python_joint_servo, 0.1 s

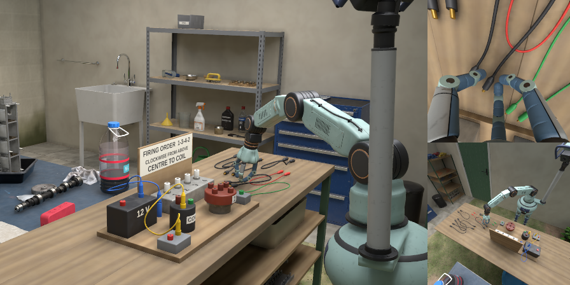R joints 35 66 48 10 51 162, 604 -404 879, 21 -4 -98, -91 37 -21, 19, tips 0 -34 146, 8 4 147, -9 4 147. Torso joints 311. Base. Camera -249 1279 1491, 50 -83 -24, -85 -52 3
arm.servo_j([0.610, 1.145, 0.840, 0.179, 0.897, 2.823])
arm.gripper.move(0.019)
arm.move_thumb(0.000, -0.034, 0.146)
arm.move_index(0.008, 0.004, 0.147)
arm.move_middle(-0.009, 0.004, 0.147)
torso.move(0.311)
base.move(0.000, 0.000, 0.000)

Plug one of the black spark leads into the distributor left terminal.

arm.servo_j([0.615, 1.178, 0.821, 0.196, 0.884, 2.817])
arm.move_index(0.008, 0.005, 0.147)
arm.move_middle(-0.009, 0.005, 0.147)
